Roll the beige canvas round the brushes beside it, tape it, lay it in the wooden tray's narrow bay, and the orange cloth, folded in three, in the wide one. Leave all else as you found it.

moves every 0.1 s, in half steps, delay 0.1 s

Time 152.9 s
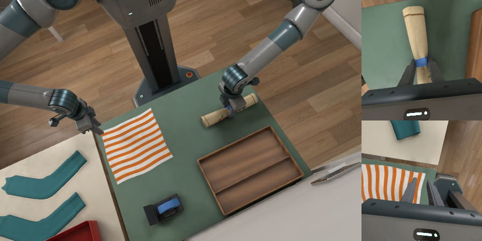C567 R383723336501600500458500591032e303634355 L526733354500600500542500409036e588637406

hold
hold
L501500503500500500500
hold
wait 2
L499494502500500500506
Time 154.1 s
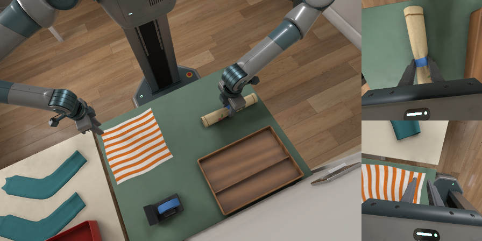C567 R384723336501600500458500591032e303634355 L526732354500600500542500409036e588636406

L502452501
L502436501e507460499
L501424503500500500506e509452500
L501420503e509448500
L501438503
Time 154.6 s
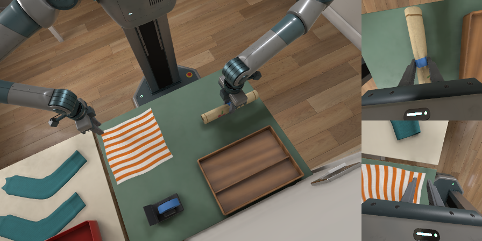C567 R384722336500600500458500591032e303634355 L526723354501600499542499409034e589631406

L501462503
hold
hold
hold
hold
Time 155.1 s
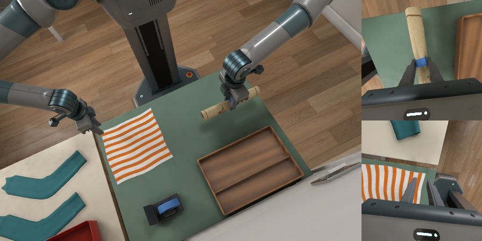C567 R384723336500600500458500591032e303634355 L526715354501600500542499409034e590626406

hold
hold
hold
hold
L501498503500500500496
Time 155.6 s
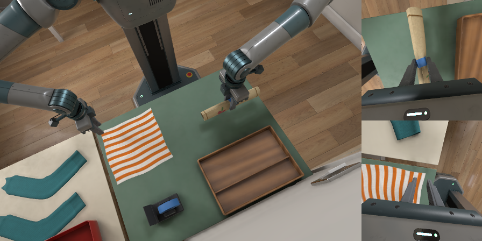C567 R384723336501600500458500591032e303634355 L526715354501600500542500409030e590626406

hold
L501498503500500500496
hold
L501498503500500500496
hold
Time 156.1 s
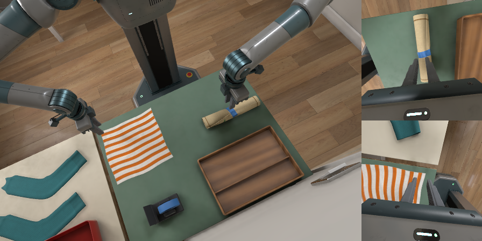C567 R384723336500600500458500591032e303634355 L526715354501600500542500409022e590626406

L501500503500500500496
hold
L501500503500500500496
hold
L501498503500500500497
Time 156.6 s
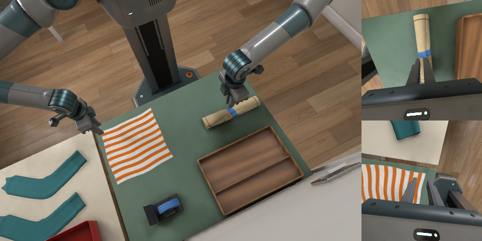C567 R384723336501600500458500591032e303634355 L526715354501600500542500409010e590626406

hold
L503496495497500501497
L505496487
L505496487
hold
